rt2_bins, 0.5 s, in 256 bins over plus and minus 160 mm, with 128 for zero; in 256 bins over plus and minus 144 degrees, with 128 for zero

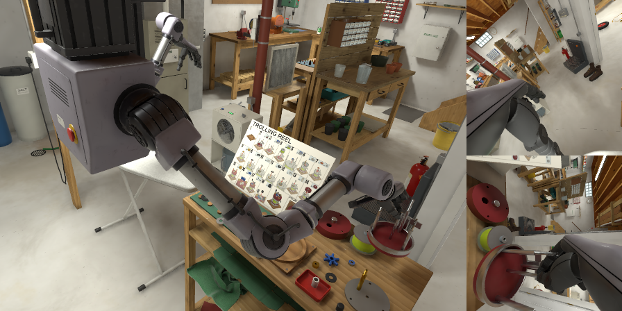R 596 -616 223, 34 -58 -74, 86 51 0, 0, tips 16 42 123, 21 51 124, 5 55 126, -12 43 56, -28 40 51. L 592 425 416, 0 0 -100, -100 0 0, 96, tips 15 12 123, 26 -105 124, 5 -106 125, -16 -106 122, -40 -102 103. Base. Camera -272 -761 805, 62 60 -51, 73 -68 7

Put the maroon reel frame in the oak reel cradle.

0 77 202 113 128 128 129 255 128 129 127 128 127 128 128 127 127 128 128 128 128 128 128 128 128 128 128 128 128 0 128 128 128 128 128 128 128 128 128 128 128 128 128 128 128 128 128 128
